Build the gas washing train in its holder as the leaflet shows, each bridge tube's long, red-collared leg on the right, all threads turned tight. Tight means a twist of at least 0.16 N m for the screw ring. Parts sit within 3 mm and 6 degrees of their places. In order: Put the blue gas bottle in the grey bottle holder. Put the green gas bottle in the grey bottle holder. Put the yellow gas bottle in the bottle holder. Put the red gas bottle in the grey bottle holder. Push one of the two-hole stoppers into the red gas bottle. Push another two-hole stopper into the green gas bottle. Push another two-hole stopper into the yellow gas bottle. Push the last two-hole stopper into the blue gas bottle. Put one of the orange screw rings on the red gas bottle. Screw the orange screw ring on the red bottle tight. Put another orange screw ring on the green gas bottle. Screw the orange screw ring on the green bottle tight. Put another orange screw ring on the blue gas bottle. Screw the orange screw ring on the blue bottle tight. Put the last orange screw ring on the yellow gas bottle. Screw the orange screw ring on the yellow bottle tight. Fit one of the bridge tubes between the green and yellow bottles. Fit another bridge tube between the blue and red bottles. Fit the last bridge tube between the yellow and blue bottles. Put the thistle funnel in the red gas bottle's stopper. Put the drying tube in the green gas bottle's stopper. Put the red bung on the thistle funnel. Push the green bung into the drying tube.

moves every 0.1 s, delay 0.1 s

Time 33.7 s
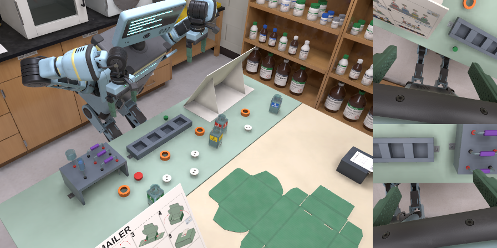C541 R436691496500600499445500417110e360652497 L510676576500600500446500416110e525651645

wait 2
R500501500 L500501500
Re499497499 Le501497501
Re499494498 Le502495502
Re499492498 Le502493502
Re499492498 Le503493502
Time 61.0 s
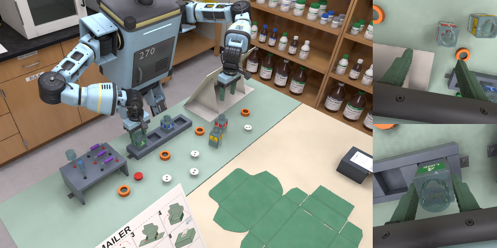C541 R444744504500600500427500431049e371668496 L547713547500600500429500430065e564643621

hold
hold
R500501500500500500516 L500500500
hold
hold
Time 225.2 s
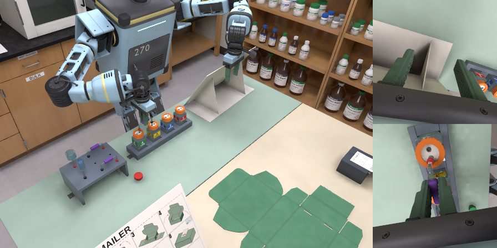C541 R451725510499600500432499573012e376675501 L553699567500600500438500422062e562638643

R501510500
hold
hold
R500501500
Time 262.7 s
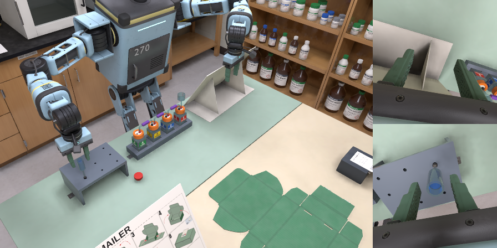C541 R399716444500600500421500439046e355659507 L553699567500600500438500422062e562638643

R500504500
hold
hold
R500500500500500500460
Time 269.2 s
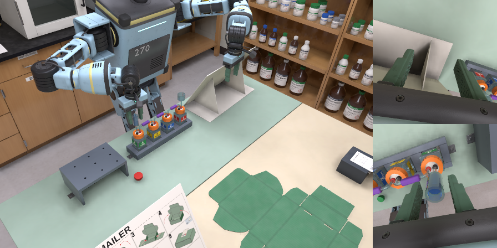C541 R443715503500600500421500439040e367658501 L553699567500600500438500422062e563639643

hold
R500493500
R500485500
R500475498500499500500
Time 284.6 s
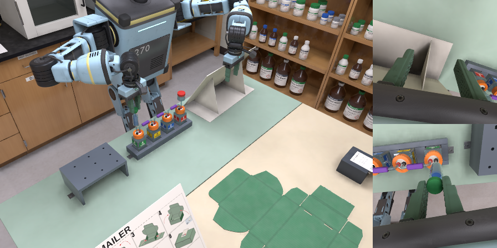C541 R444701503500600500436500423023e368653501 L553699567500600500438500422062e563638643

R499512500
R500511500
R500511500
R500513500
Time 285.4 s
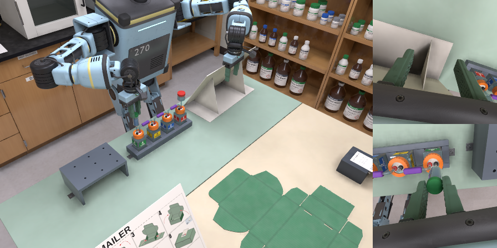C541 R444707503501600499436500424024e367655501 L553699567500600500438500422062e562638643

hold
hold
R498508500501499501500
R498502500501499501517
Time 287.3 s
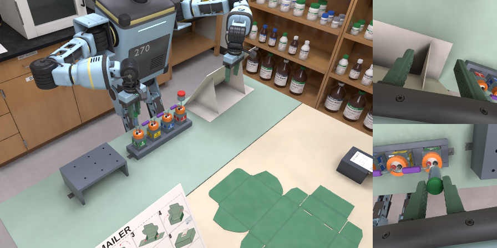C541 R444707503500600500436500423024e367656501 L553699567500600500438500422062e563638643

hold
R500501500
hold
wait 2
R500501500500500500524
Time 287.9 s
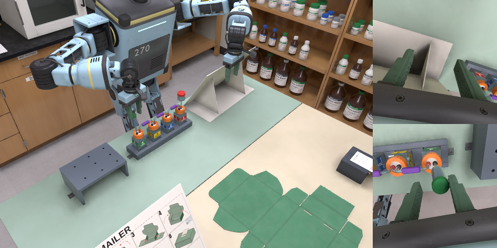C541 R443708503500600500436500423040e367656501 L553699567500600500438500422062e563638643

hold
hold
hold
hold
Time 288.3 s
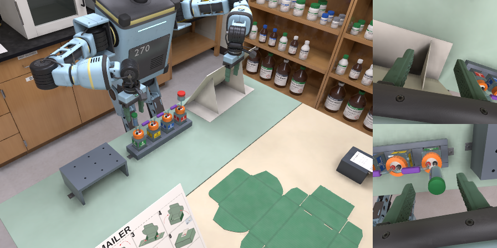C541 R443708503500600500436500423064e367656501 L553699567500600500438500422062e563638643

hold
hold
hold
hold
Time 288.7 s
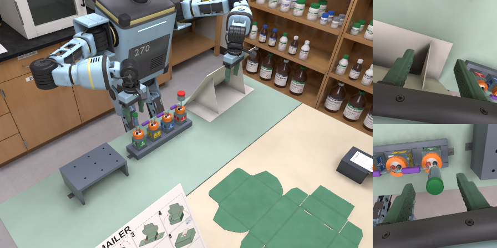C541 R443708503500600500436500423064e367656501 L553699567500600500438500422062e563638643

hold
hold
R500492500
R498483499
R489475497e489489505
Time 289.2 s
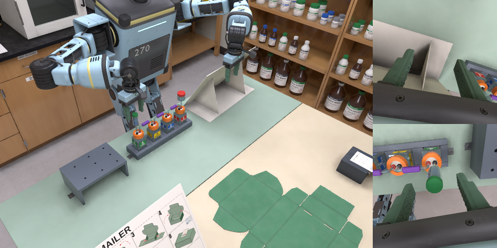C541 R443705503500600500436500423064e367655501 L553699567500600500438500422062e563638643

R477471494500501500505e481491509
R465471491e471497514
R458477490e465501518
R466482491
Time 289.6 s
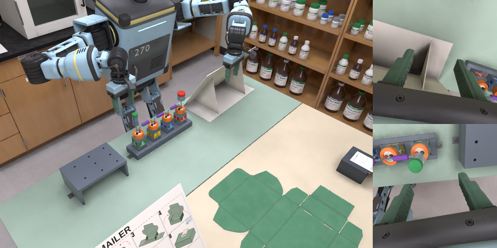C541 R432694500500600500436500424069e359653505 L553699567500600500438500422062e562639643

R478490495
R491497498
R498498499500500501500
hold
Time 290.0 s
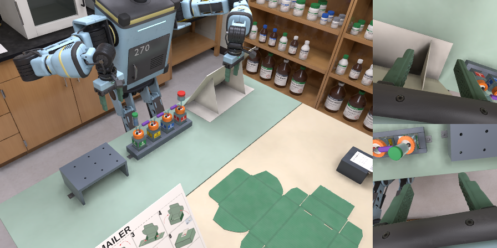C541 R424690498500600500436500423069e350653510 L553699567500600500438500422062e562638643

R500500500
hold
hold
hold
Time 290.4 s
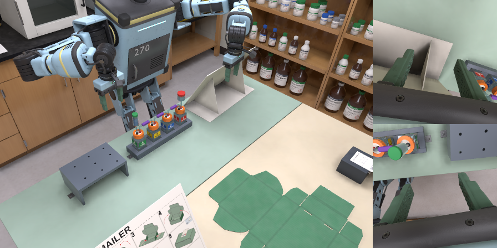C541 R424690498500600500436500423069e351653510 L553699567500600500438500422062e562638643

hold
hold
hold
hold
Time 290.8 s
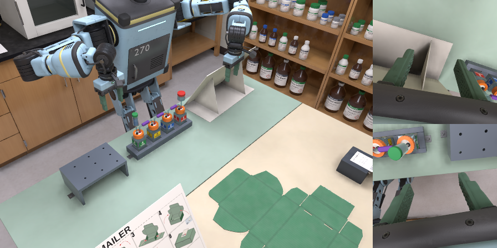C541 R424690498500600500436500423069e351653510 L553699567500600500438500422062e562638643

done
